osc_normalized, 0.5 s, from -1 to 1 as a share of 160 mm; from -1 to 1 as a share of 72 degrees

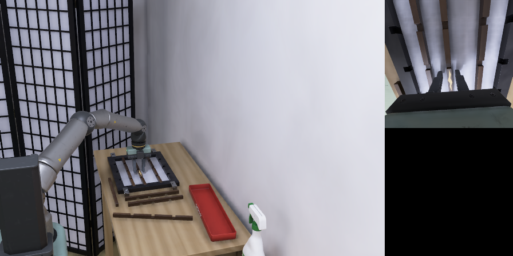R 544 -472 25, -1 1 -100, 0 -100 -1, 30. Camera -1236 -128 938, 88 -30 -36, -32 -95 3

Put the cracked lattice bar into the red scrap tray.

[0.002, -0.002, -0.055, -0.003, 0.000, 0.000, 0.45]
